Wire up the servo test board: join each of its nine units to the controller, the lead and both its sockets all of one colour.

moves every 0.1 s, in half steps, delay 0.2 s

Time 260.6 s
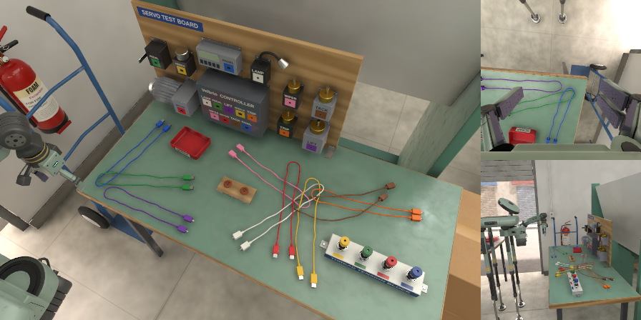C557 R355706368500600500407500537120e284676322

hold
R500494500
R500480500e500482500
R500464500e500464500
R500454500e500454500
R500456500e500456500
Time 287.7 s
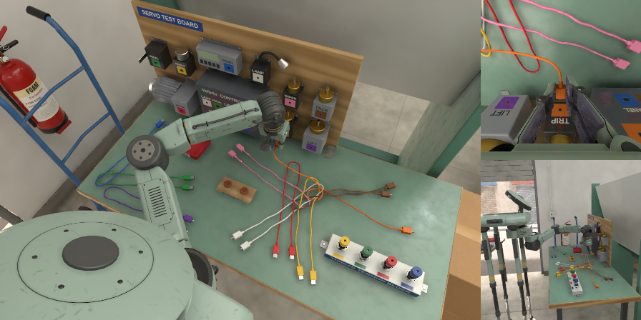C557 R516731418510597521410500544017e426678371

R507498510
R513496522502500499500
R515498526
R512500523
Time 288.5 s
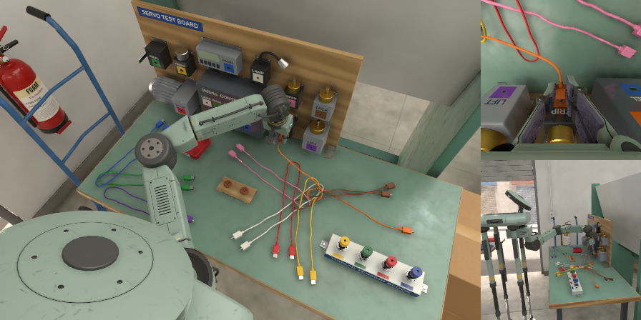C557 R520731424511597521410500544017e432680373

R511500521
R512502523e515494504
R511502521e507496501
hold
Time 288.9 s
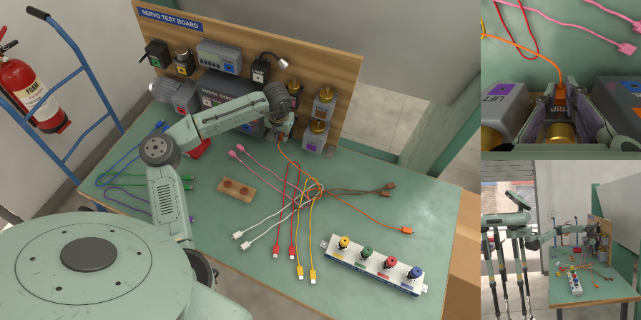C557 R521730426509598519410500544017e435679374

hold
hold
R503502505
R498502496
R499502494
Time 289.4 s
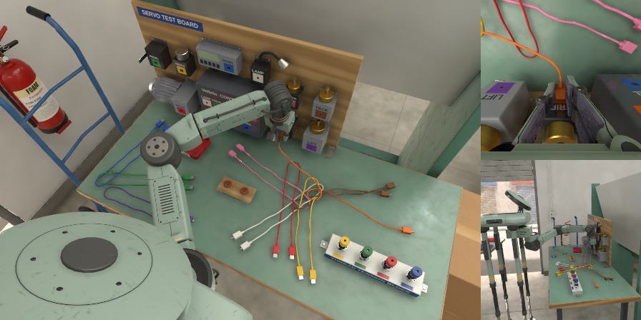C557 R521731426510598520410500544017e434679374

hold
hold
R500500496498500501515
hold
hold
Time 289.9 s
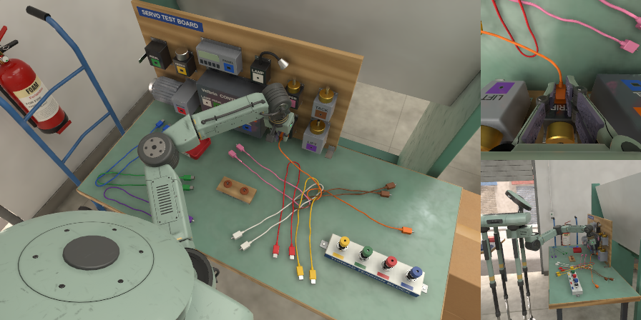C557 R521731426511597522410500543017e433679374

hold
hold
hold
R493492490500500500520
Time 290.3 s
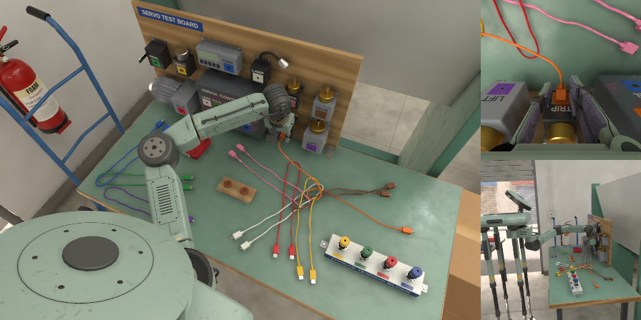C557 R521731425510597521410500544032e433679374

R484476472
R467466456498490501500e463472480
R450466449496470502500e455464473
R440476456494454501500e460466473
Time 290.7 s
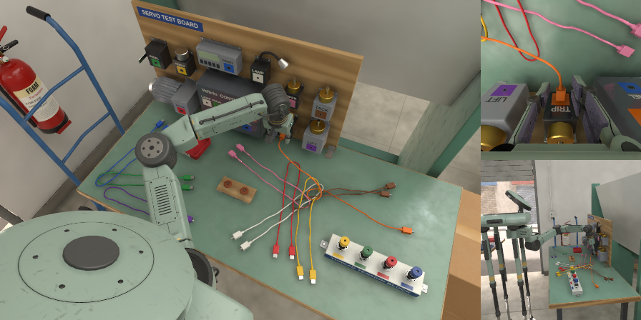C557 R517726420510597521409500541051e428676371

R437486473492448502500
R438494488492446502500
R442500500491446500500
R445504505493446499500
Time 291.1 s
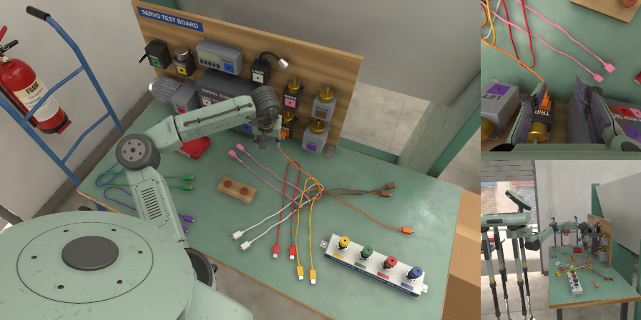C557 R505723414502598520401500511052e420671366

R446506509493446499500e482490487
R445508512493446499500e482490487
R444514517493446499500e480498488
R443524520495448498500
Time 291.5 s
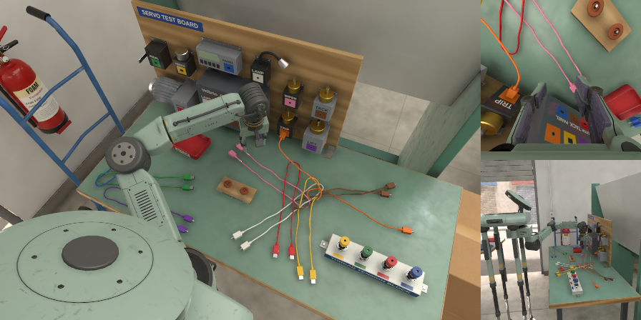C557 R492724415496599513406501465052e416670363

R441538521494448496500
R451548518496462497500
R470550511497480499500
R487540504e493512499
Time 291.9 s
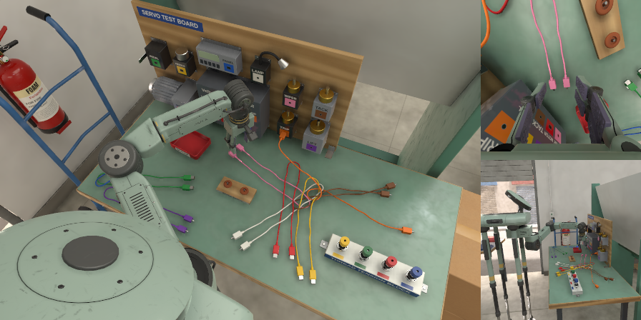C557 R481730419495600507423500436052e411673361

R496518502e497502499
R498504501
hold
R500500500
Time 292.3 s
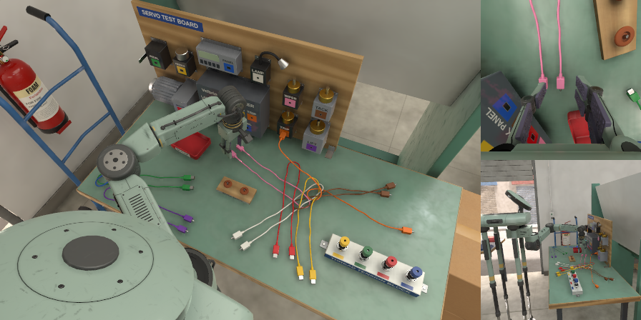C557 R478737420494600506427500432052e410675361

R500508500500500500480
R500524500
R501538502
R501542502
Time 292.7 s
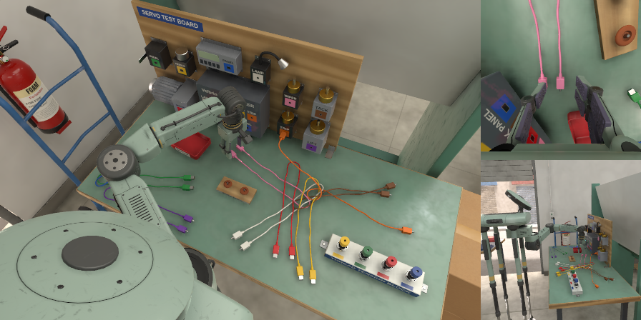C557 R478739420494600506427500432048e409677362

R500538500
R499526498
R500516500
Re499496498
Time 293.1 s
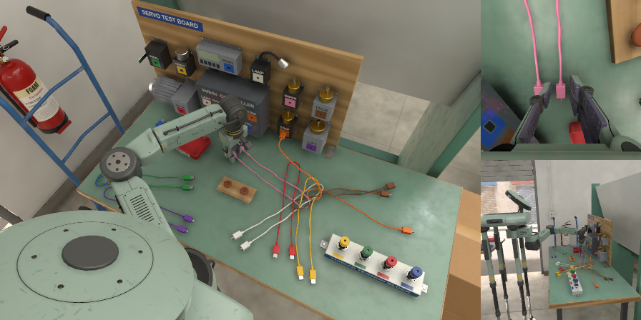C557 R478747420494600506427500432032e409681363

hold
hold
R500500500500500500468
R500500500
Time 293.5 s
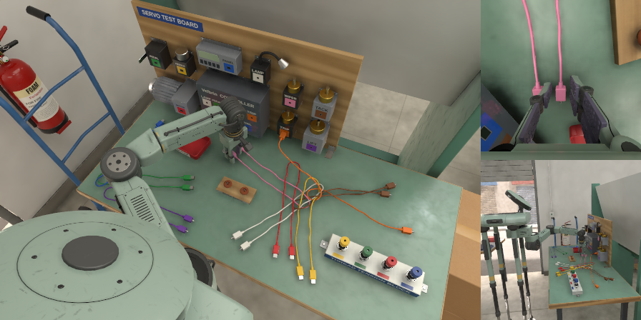C557 R478748420494600506427500432032e409680363

hold
hold
hold
hold
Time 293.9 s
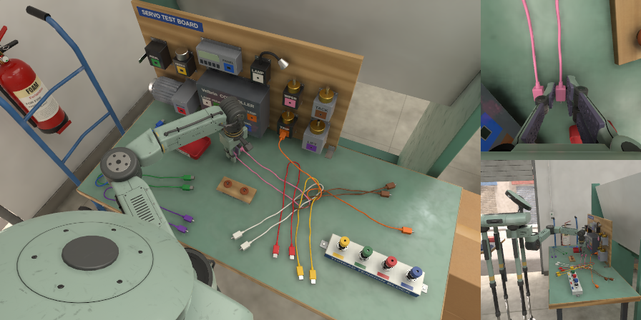C557 R478748420494600506427500432018e409680363

hold
hold
hold
hold
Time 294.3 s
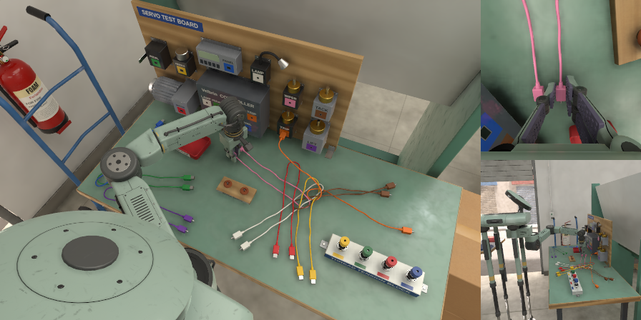C557 R478748420494600506427500432017e409680363

R504472498
R510442493500506500500
R525418483500522500500e511460495
R539406476500540500500e515454495
R548406471500552500500
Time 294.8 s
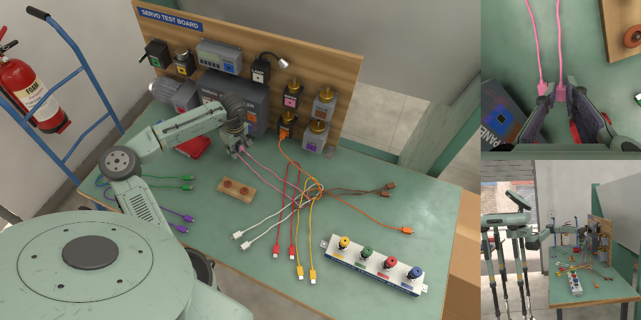C557 R482734418495600507420501441017e410676362

R552414470500558500500
R553426471500560500500
R554430473498560501500e531478509
R556434474498560501500e537476511
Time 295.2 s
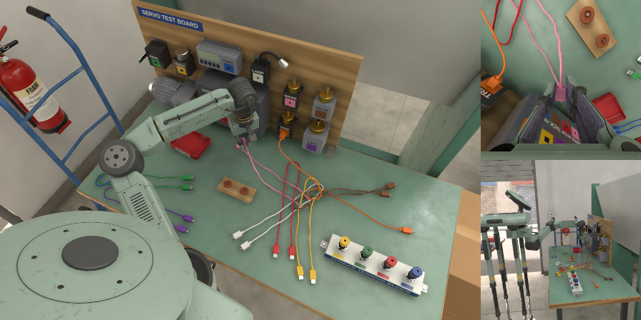C557 R491718412498600509403501475017e415669362

R560434477500560500500e540480513
R565430483500560500500e551482517
R571428494500558500500e565480519
R569440517500546500500
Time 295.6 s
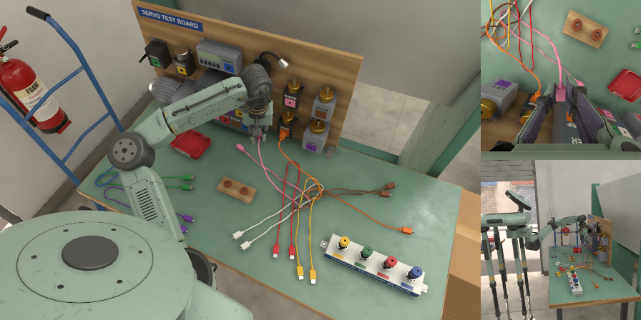C557 R504703407502600508402500520017e424664365

R561458541500532500500
R547476553500516500500
R531490549
R515498530
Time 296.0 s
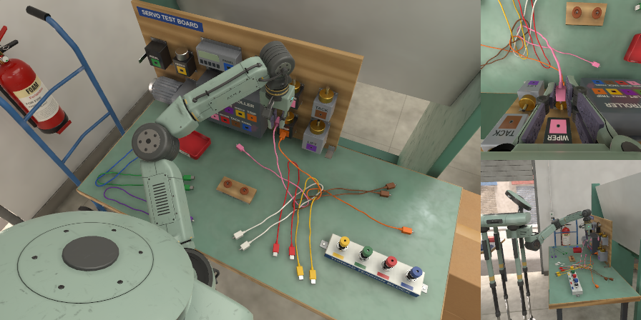C557 R518693415504600506411500545017e440662370

hold
hold
hold
R505500515
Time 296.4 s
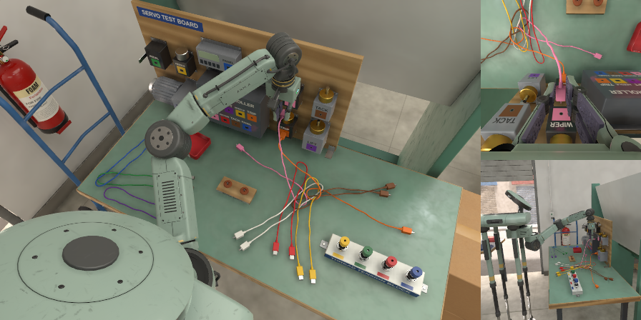C557 R519693418504600507410500544017e444663371

R512500528e526496503
R514502529
R512500523
R509500518
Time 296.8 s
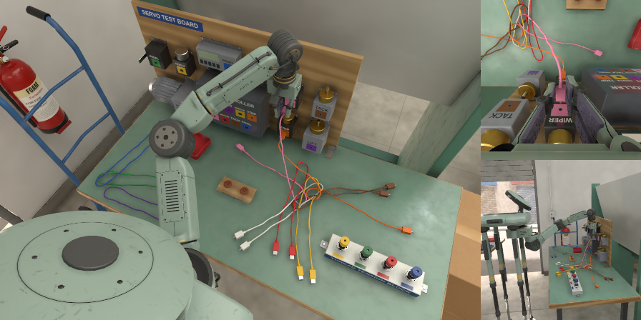C557 R521693422504600507410500544017e448662371

R507500514
R507500514
R508500516
R510500520
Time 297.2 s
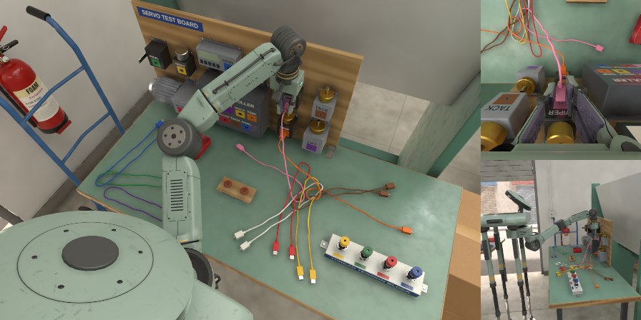C557 R523693425503600506410500544017e452663372

R512500523
R512502523505500497500
hold
hold
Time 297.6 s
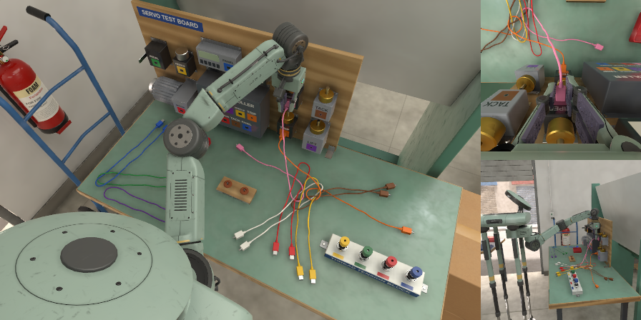C557 R524692427502600505410500544017e456663372

R507502514
R503502505
R498502496
R497500495
hold
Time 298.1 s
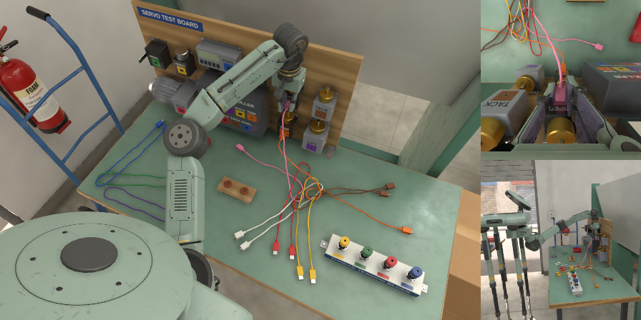C557 R524693427503600507410500544017e453663372

hold
R498500496498500501515
hold
hold
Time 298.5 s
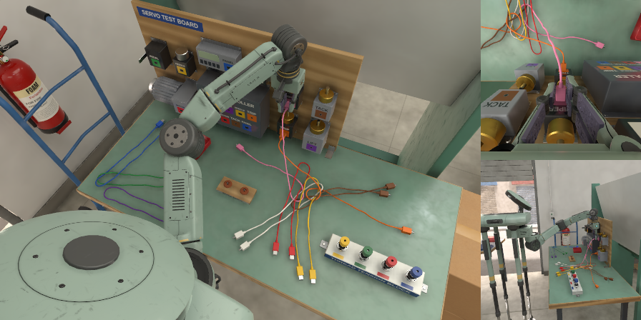C557 R524693427504600508410500544018e453663372

R499500498500500500500
hold
hold
R496490491
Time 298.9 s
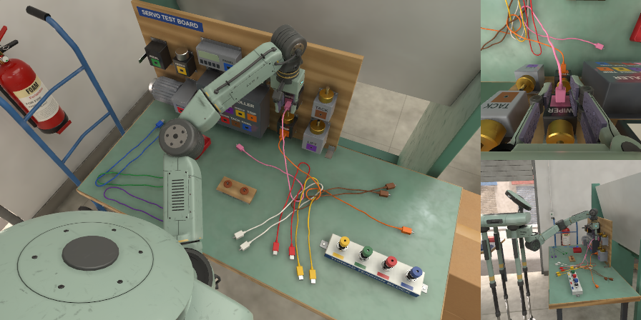C557 R523693426504600508410500544032e452663372

R487472475e480478487
R471458461500494500500
R453454452502482499500
R438470462504472498500
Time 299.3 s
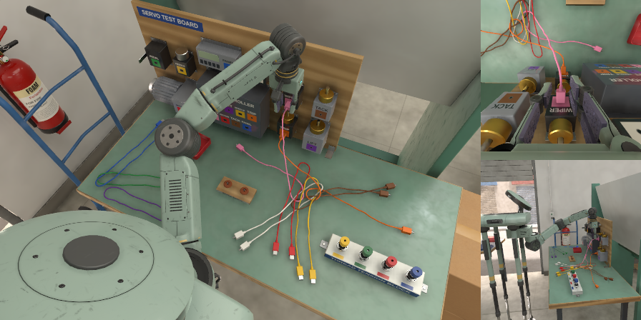C557 R520687421504600508410500543032e448660370

R425494484504464498500e426488477
R422520505502458499500e431498479
R423542521504450498500e437508482
R436558528504448500500e449516488
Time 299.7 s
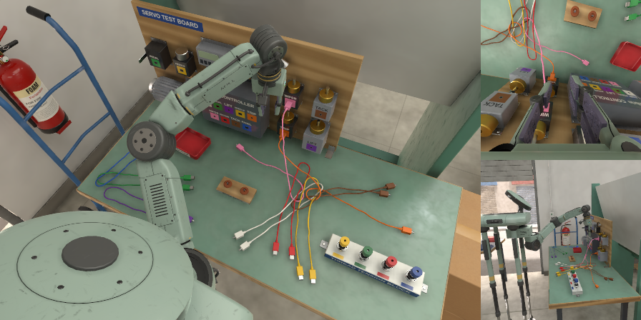C557 R505685417502599512402500518032e432657365

R445566528505446502500e460516491
R454572525507446501500e469516496
R462576522507448501500e474518497
R470582520505448502500e486520503
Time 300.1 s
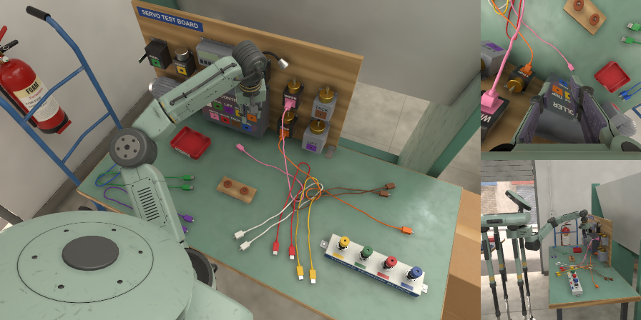C557 R493700423496599516402500478032e423661363

R473592518505446502500e490524507
R479602513505450502500e495530512
R485606510504456503500e498534514
R492594506504468503500e503532514
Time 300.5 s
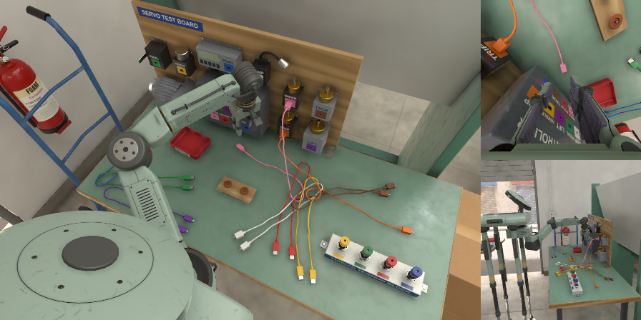C557 R487720426488598517418500442032e420666364

R496572502503484501500
R497546499
R498518501500500500500
hold
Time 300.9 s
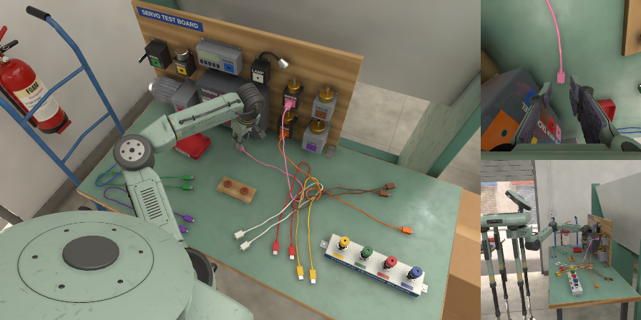C557 R485736427485597517428501431032e420672366

hold
hold
R500518500
R500536500
R500542500
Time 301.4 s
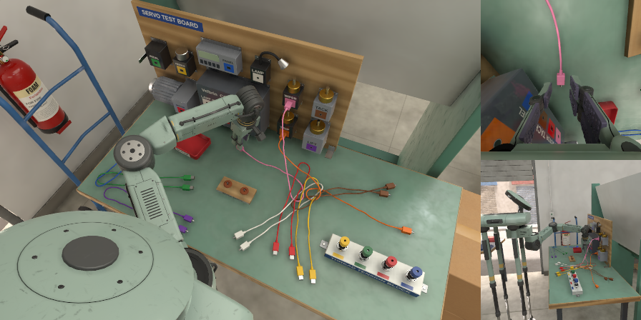C557 R485737427485597517428500431032e420673367

R502538499500502500500e500514504
R501532497e502508504
R500520500
R500510500
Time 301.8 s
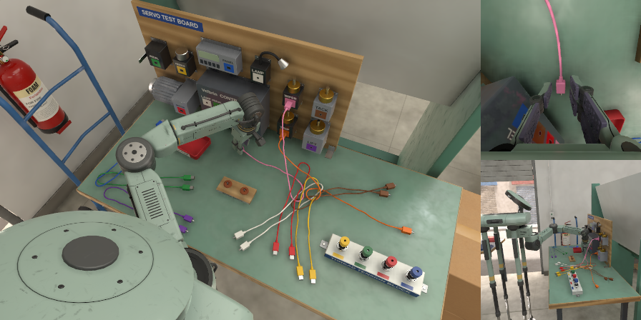C557 R485745427485597516428500431032e420677368

R500504500
hold
R500500500500500500468
hold
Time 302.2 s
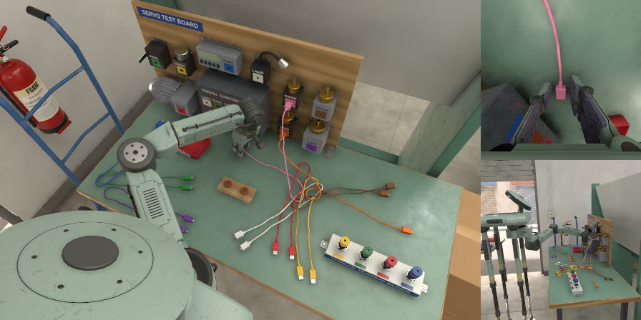C557 R486747427485597517427500431032e420677368

hold
hold
hold
hold
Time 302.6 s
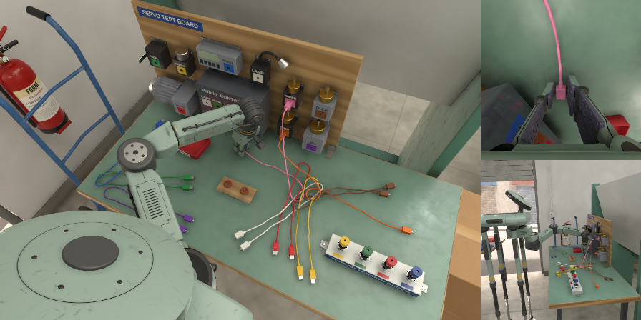C557 R486747427485597517427500431018e420677368

hold
hold
hold
hold
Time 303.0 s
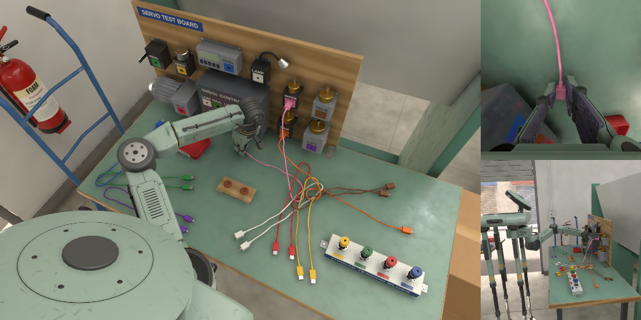C557 R486747427485597517427500431017e420677368

R493474499
R484448499500506500500
R461434497500526500500
R442436496500546500500e443474457
R435450495498556501500e436482452
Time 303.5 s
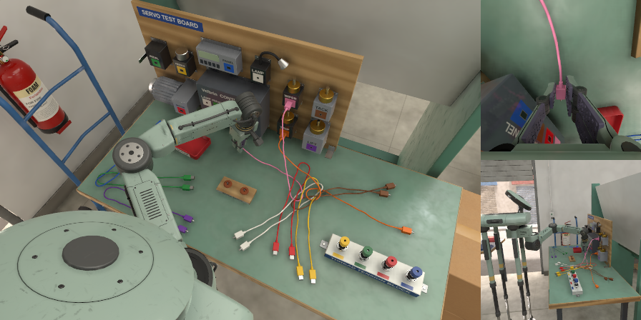C557 R480737427487597519419501441017e415674365

R438464497498558501500e439496454
R441478498500560500500e439510454
R439484499500560500500e444516456
R436486501500560500500e447520457
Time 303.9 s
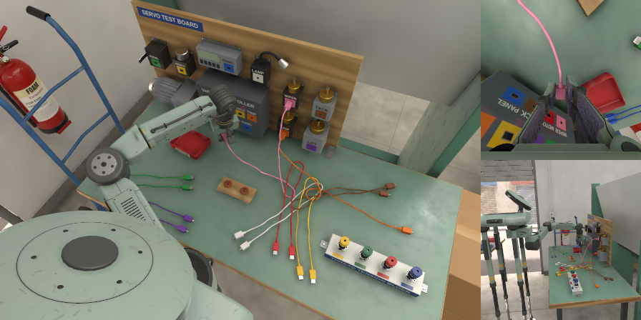C557 R468730426495597522403500476017e402673354

R435490504498562501500e454524462
R437498512498558501500e462530470
R440508523500554500500e476530483
R463516543501544502500
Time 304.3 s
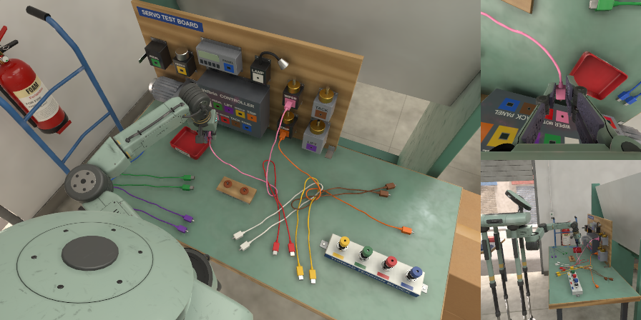C557 R454728427505598522402501521017e392678346

R490520556501534502500
R512518559501520502500
R519510551
R515502530
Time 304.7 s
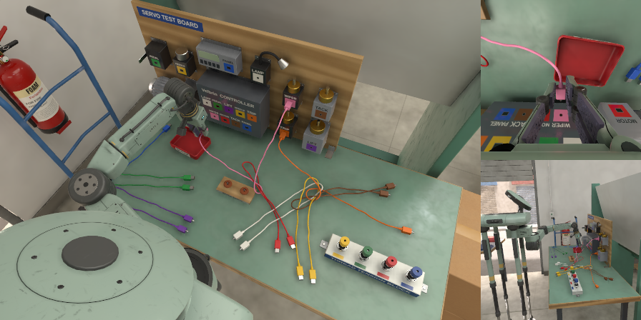C557 R450731438510598519411501545017e394684351

hold
hold
hold
R506500513
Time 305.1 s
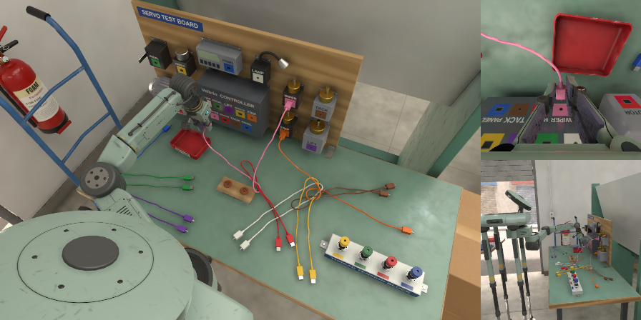C557 R452732441510597520411500545017e397684354

R513502525502498499500
R513502527e520496517
R512500523
R509498518
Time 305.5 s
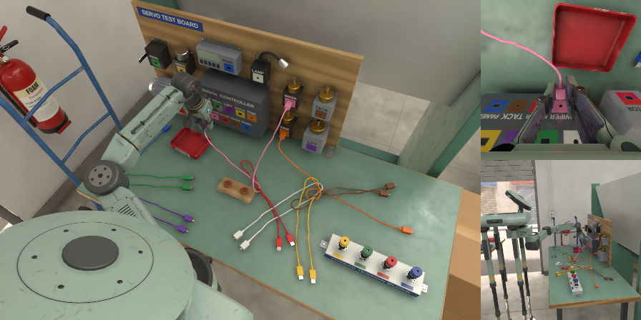C557 R454732445510597521410500544017e400684357

R508500516
R508500516
R508500516
R510500520
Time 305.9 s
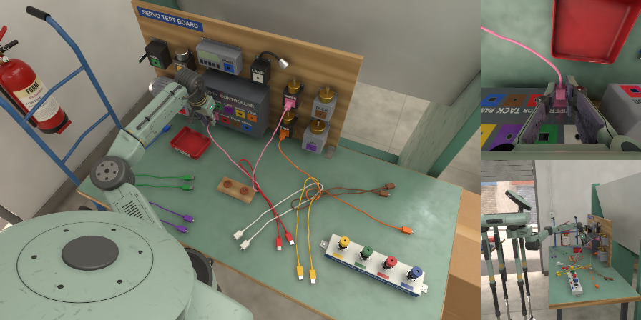C557 R455732449510597520410500544017e403684359

R512500523
hold
R508500516
hold
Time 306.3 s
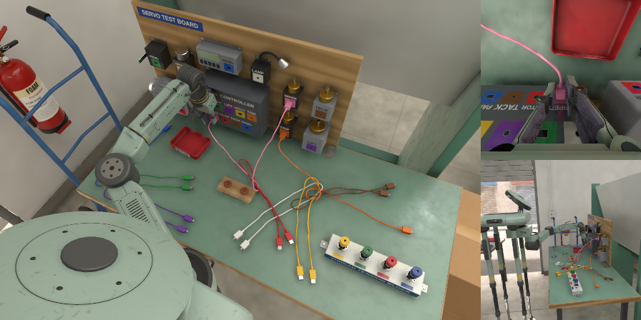C557 R456732450509598519410500544017e406684361

R507500514
R503500505
R498502496
R497500495
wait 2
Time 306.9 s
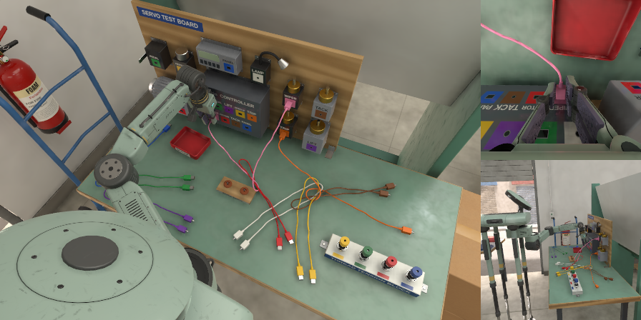C557 R456732450510597521410499544017e404685360

R500500496499502498515
hold
R499498498498500501500
hold
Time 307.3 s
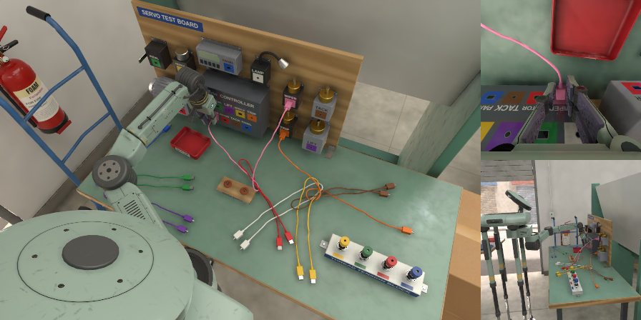C557 R456732449511597521410500544027e403685359

R500500500
hold
R495492489500500500492e490490489
R487476469e477480476
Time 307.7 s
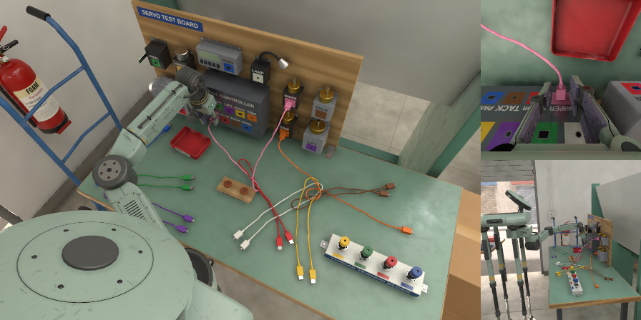C557 R456732449510597521410500544032e404685360

R484462441500508500500e459478458
R487454412500522500500e445484445
R503456394500536500500e446486442
R528462385499548498500e457492450
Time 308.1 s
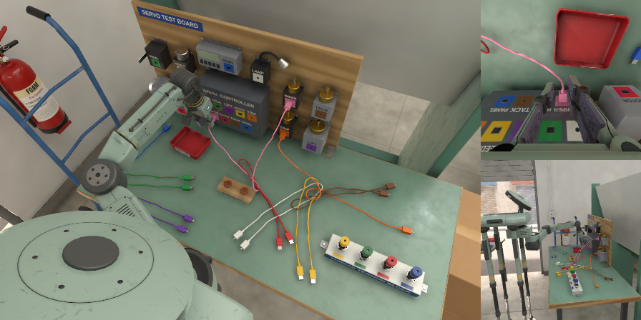C557 R453725437511597521414499551024e396680351

R549468388497556499500e471498465
R561474398498560501500e487500484
R564480405498562501500e496506496
R565484411497564499500e504508507
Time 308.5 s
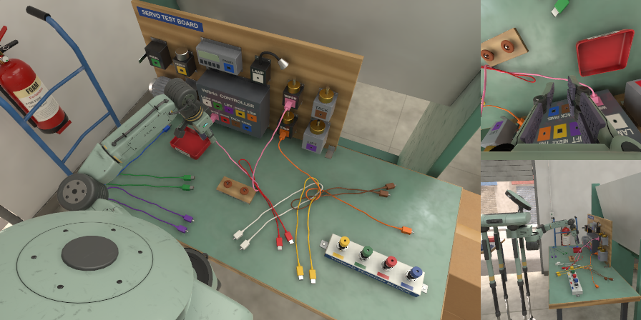C557 R464717411519597514444498583024e388679343

R567486415497564499500e510508515
R567490419497564499500e516510523
R565494420497564499500e521512528
R566496422498564501500e526512534
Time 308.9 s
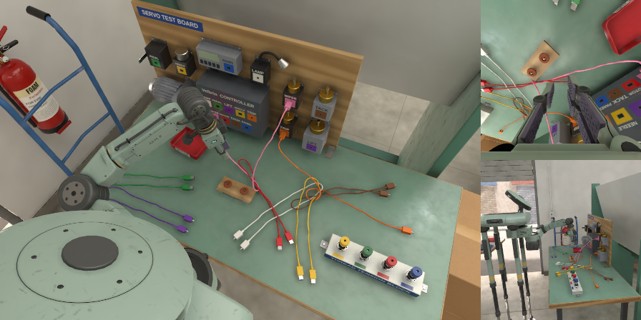C557 R476714395522597505482499598024e390681345

R565500420498564501500e530510537
R566502422497564499500e537512542
R564506423497562499500e542510544
R564510423500560500500
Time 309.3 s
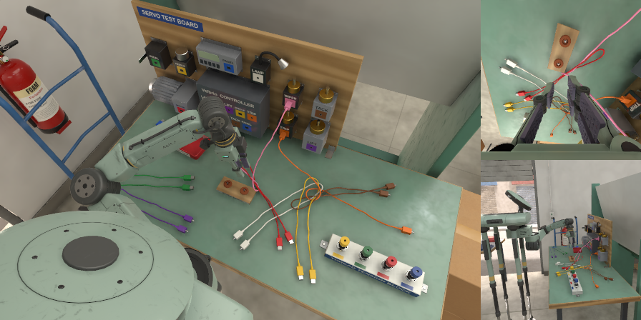C557 R491714376521597492534500594024e396683352

R568514417500562500500
R571518415499562498500e569512553
R576526410499562498500e581508554
R575534409500558500500e590510554
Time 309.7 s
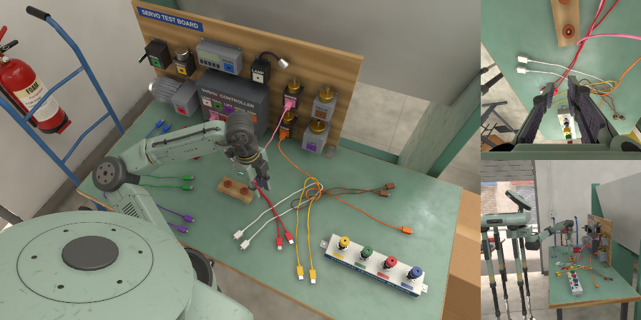C557 R506717358516597484573499568024e409685363

R572548412498550501500e594514549
R564562423498542501500e588522541
R547566443499530498500e567526527
R527558469499514498500e530526514
